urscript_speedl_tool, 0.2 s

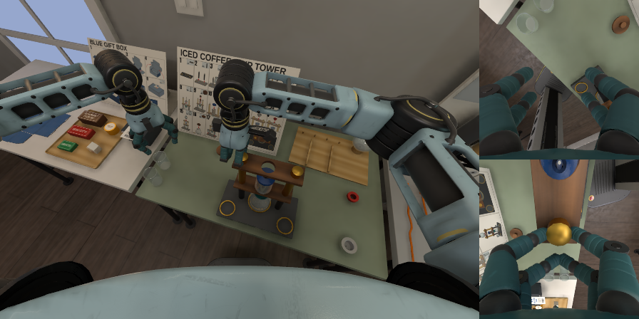R -10 434 283, -1 100 0, -27 0 -96, 22, tips 18 -19 130, 19 19 131, -19 5 125, -19 -4 125. L -238 446 340, 0 100 0, 87 0 50, 62, tips 19 39 131, 19 -39 131, -19 -39 131, -19 39 131. Base. Head 0 58. Camera 1497, 0 85 53, 100 0 0

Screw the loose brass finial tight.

speedl(in_tool([-0.001, -0.012, 0.000, 0.01, -0.02, 0.57]), a=5) # right
rq_move(238) # right
set_thumb([0.000, 0.000, 0.000]) # right
set_index([0.000, 0.000, 0.000]) # right
set_middle([0.000, 0.000, 0.000]) # right
set_ring([0.000, 0.000, 0.000]) # right
speedl(in_tool([0.000, 0.000, 0.000, 0.00, 0.00, 0.00]), a=5) # left
rq_move(112) # left
set_thumb([0.000, 0.000, 0.000]) # left
set_index([0.000, 0.000, 0.000]) # left
set_middle([0.000, 0.000, 0.000]) # left
set_ring([0.000, 0.000, 0.000]) # left
set_base([0.000, 0.000, 0.00])
set_head([0.00, 0.00])
